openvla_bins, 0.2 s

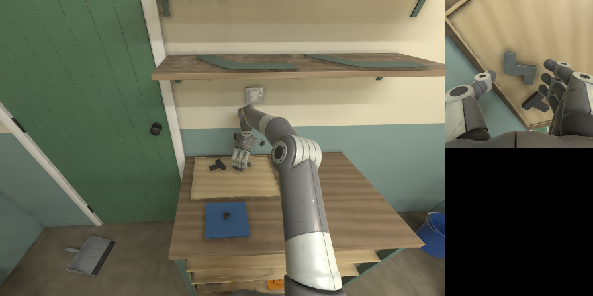R 120 62 988, 0 78 63, -44 57 -70, 94, tips 0 -60 176, 30 58 178, 0 58 178, -30 57 178. Base. Camera 735, 0 -78 -63

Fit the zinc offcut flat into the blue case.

128 130 129 128 130 129 158 128 128 128 128 128 128 128 128 128 128 128 128 128 128 128
